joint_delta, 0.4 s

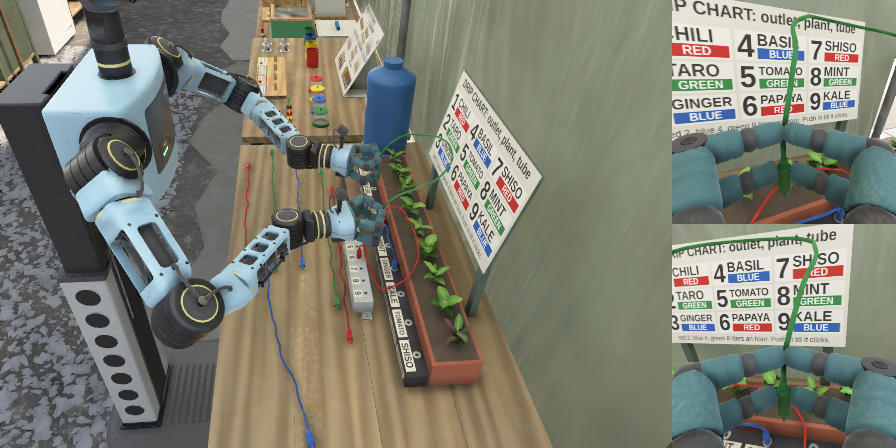R joints 39 48 -70 114 140 52 9, 588 -127 257, 98 17 -2, 17 -98 -5, 0, tips 19 -6 108, 19 7 109, -19 11 108, -19 -12 108. L joints 47 40 -75 105 141 44 9, 614 62 263, 95 -32 -1, -32 -95 3, 0, tips 19 6 109, 19 -7 109, -19 -11 108, -19 12 108. Torso joints 790. Base. Camera 377 -958 926, 9 77 -63, 100 -9 3

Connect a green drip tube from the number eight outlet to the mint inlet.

R417386443320295553618500t500504498i500493495m500494496r500506496 L438358455284305511631500t500495496i500507494m500507496r500493495 B500500500
